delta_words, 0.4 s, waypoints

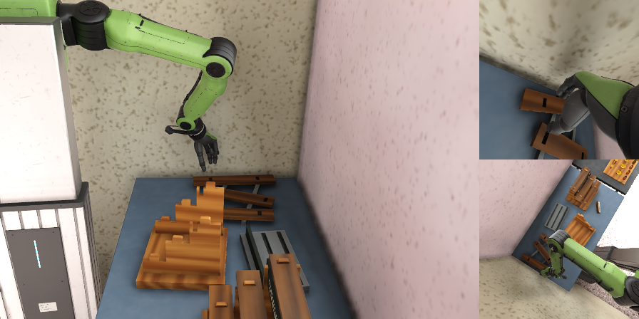R -83 699 1387, 23 96 -19, 32 11 94, 66, tips 15 7 125, 24 88 125, 6 88 125, -10 40 66. Base. Camera 800, 2 44 90, 100 -4 0

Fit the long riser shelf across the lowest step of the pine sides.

R right 95 down 43 away 33 tipaway 3 ccw 26 tipright 3 open 1t500499500i500500500m500500500r500500500 B500500500
